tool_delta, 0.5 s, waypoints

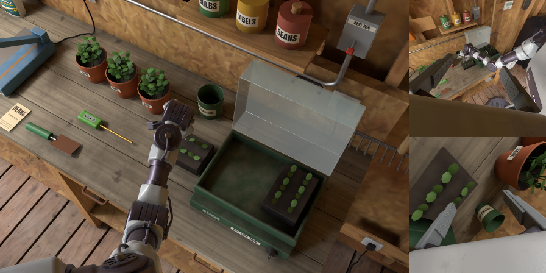R -98 1118 740, -6 87 48, -49 -45 75, 104. L -478 609 331, 83 38 41, 34 25 -91, 104. Camera 1237, -1 85 52, 100 1 0

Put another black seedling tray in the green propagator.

R509481534501500500500 L500502498
